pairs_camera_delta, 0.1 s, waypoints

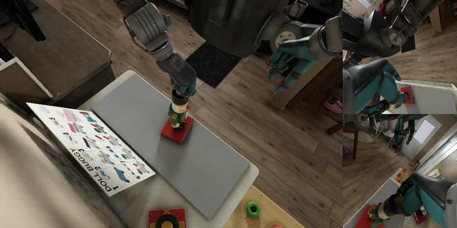R 32 -79 622, -1 48 88, 81 51 -28, 18, tips 12 28 124, 24 59 125, 6 62 126, -10 44 55. L 279 -88 528, -32 68 66, -2 70 -72, 25, tips 15 -20 124, 15 -75 126, 6 -44 74, -10 -40 66. Base. Camera 817, 2 -48 -88

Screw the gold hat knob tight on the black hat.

R: position x=+0 y=+1 z=+0 rotation rx=+0.0 ry=+0.0 rz=+0.2 grip=+10 thumb thumb_x=+1 thumb_y=-6 thumb_z=+0 index index_x=+0 index_y=+6 index_z=+0 middle middle_x=+0 middle_y=+6 middle_z=+0 ring ring_x=+0 ring_y=-1 ring_z=+1 | L: position x=+0 y=+0 z=+0 rotation rx=+0.2 ry=-0.1 rz=+0.2 grip=-1 thumb thumb_x=+0 thumb_y=+0 thumb_z=+0 index index_x=+0 index_y=+0 index_z=+0 middle middle_x=+0 middle_y=+0 middle_z=+0 ring ring_x=+0 ring_y=+0 ring_z=+0 | base forward=+0 left=+0 turn_left=+0.0
